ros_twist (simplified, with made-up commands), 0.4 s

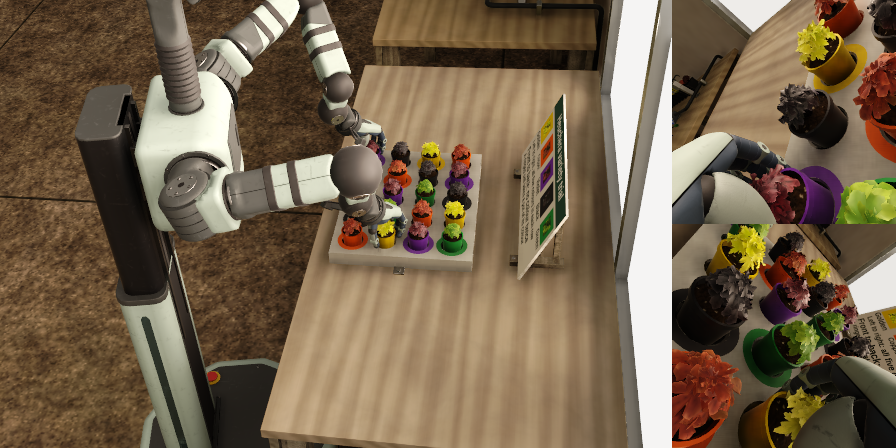R 415 38 48, 1 0 -100, 67 75 0, 43, tips 12 12 104, 17 67 105, 3 68 105, -11 62 103. L 406 337 52, 1 0 -100, -76 -65 -1, 43, tips 12 -11 105, 18 -67 105, 3 -67 105, -11 -61 102. Base. Camera 356 -1461 1370, -2 76 -65, 100 -4 -8

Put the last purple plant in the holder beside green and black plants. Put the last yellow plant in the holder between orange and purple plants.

right_twist: {linear: {x: 0.001, y: -0.001, z: 0.056}, angular: {x: 0.00, y: 0.00, z: 0.00}}
right_gripper: {position: 0.059}
right_thumb: {thumb_x: 0.000, thumb_y: -0.015, thumb_z: 0.000}
right_index: {index_x: 0.000, index_y: 0.016, index_z: 0.000}
right_middle: {middle_x: 0.000, middle_y: 0.013, middle_z: 0.000}
right_ring: {ring_x: 0.000, ring_y: 0.024, ring_z: 0.000}
left_twist: {linear: {x: 0.000, y: 0.000, z: 0.049}, angular: {x: 0.00, y: 0.00, z: 0.00}}
left_gripper: {position: 0.066}
left_thumb: {thumb_x: 0.000, thumb_y: 0.022, thumb_z: 0.000}
left_index: {index_x: 0.000, index_y: -0.023, index_z: 0.000}
left_middle: {middle_x: 0.000, middle_y: -0.026, middle_z: 0.000}
left_ring: {ring_x: 0.000, ring_y: -0.040, ring_z: 0.000}
cmd_vel: {linear: {x: 0.000, y: 0.000}, angular: {z: 0.000}}
